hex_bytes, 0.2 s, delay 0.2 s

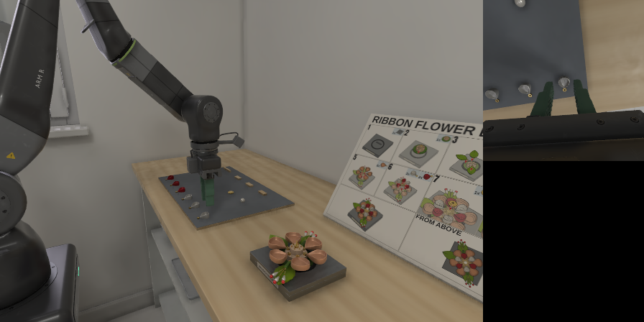R -91 285 673, 1 100 0, 38 0 -92, 30. Base. Camera 346, 0 27 96, 100 1 0

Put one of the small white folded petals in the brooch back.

7FE7FD8097F57F47F5BAF800800800
